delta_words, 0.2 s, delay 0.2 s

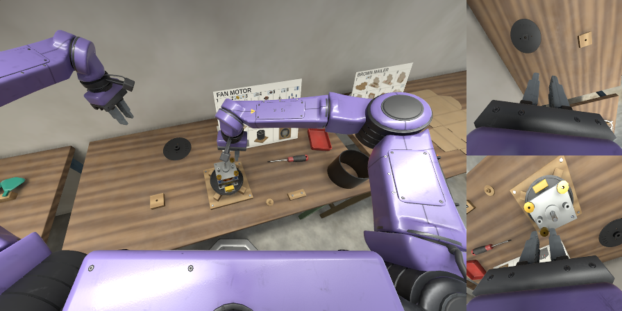R -4 525 332, -1 100 0, -100 -1 5, 23. L -375 407 415, 1 100 0, -26 0 -97, 23. Base. Head 0 57. Camera 714, 0 84 54, 100 0 0

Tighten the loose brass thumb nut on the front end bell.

R down 19 near 1 ccw 44 L right 0 B500500500 E500499
